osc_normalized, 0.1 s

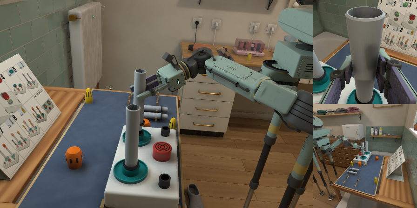R 728 180 252, 82 43 -38, 47 -88 0, 34. Base. Camera 671 929 603, 0 -89 -46, -100 -4 8

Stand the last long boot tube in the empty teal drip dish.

[0.000, -0.001, -0.012, -0.014, -0.002, 0.000, 0.53, 0.000, 0.000, 0.000]
